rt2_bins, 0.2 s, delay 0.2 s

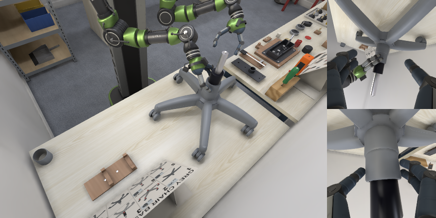R 559 184 230, 53 48 -70, -67 74 1, 68, tips 0 -41 145, 12 44 147, -12 44 147. L 422 355 276, 44 -63 -64, 74 66 -14, 95, tips 0 57 146, 12 -56 147, -12 -55 147. Base. Camera 967 -295 855, -49 28 -83, 44 90 4

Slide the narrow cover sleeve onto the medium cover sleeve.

0 117 100 133 128 128 123 64 128 126 128 128 128 128 128 128 128 128 128 128 128 128 128 61 128 128 128 128 128 128 128 128 128 128 128 128
